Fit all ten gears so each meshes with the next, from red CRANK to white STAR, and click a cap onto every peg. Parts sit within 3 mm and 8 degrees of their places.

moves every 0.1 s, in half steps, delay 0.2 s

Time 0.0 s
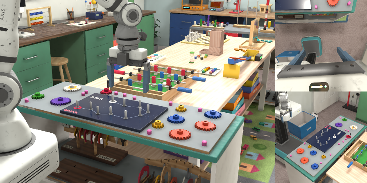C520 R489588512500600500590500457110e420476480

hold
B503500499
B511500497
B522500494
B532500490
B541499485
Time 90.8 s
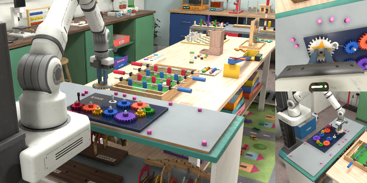C520 R456630650500600501583500444023e440510583

R524516479
R509512490
hold
R500500500
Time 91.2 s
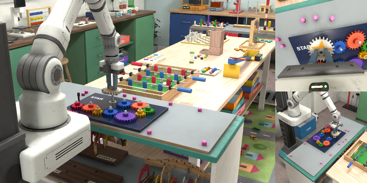C520 R467633640500600501582501443023e446508579

hold
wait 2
R499504501
R499508501
R500514500
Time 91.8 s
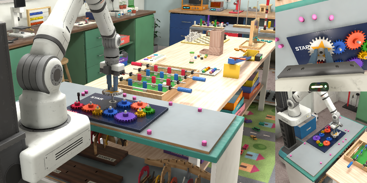C520 R467634640500600501582500443023e446508579

R500520500
R500532500
R500542500
R500538500
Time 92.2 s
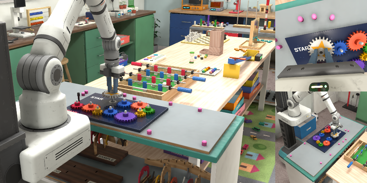C520 R467637640500600501582500443023e447509580

R500526500
R500512500
hold
hold
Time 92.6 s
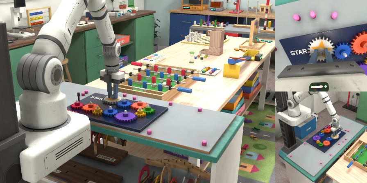C520 R467644640500600501582500443023e448514584

hold
R500500500500502500510
hold
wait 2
R499490499
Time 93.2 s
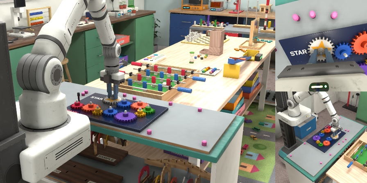C520 R467644640500600501582500442029e448514584

R499474499
R497454503
R493440507500498500500
R481446518
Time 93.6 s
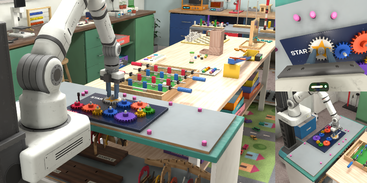C520 R467642640500600501582500442033e447513583

R466468532
R450490550500496500500
R434500567500494500500
R422502578500492500500
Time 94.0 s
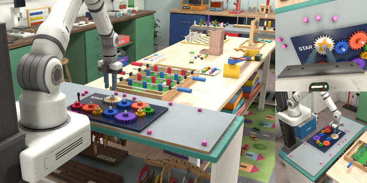C520 R463632644500600501582500443033e444509581

R417500584500492500500
R418504583500492500500
R418508583500494500500
R422522578
